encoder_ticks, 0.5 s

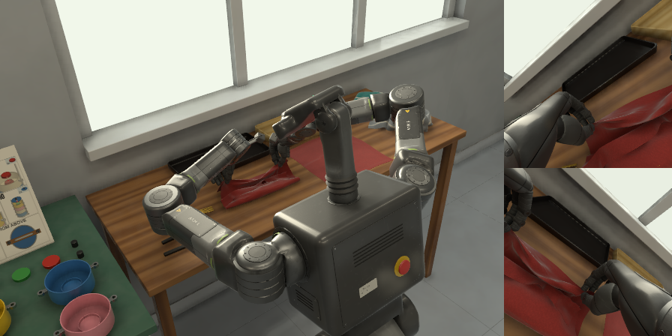R joints 122 49 -115 104 -115 56 -113, 603 -218 47, 3 2 -100, 100 0 3, 0, tips 15 42 123, 21 55 125, 4 55 124, -13 51 122, -27 53 110. L joints 100 13 -84 85 50 -81 73, 627 -20 52, 3 -3 -100, -100 0 -3, 0, tips 15 -43 123, 21 -56 125, 4 -55 124, -12 -51 122, -28 -53 109. Torso joints 147. Base. Camera -510 584 937, 71 -44 -55, -56 -83 -6
3438,2601,745,3235,737,2689,761,0,15,42,123,21,55,125,4,55,124,-13,51,122,-27,53,110,3185,2200,1092,3010,2619,1125,2878,0,15,-43,123,21,-56,125,4,-55,124,-12,-51,122,-28,-53,109,147,0,0,2048

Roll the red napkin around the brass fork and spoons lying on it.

3459,2632,753,3294,727,2711,786,0,15,47,121,21,51,123,4,55,125,-13,51,122,-27,53,110,3194,2222,1105,3086,2618,1085,2916,0,16,-48,121,20,-51,123,4,-53,124,-12,-51,122,-28,-53,109,147,0,0,2048
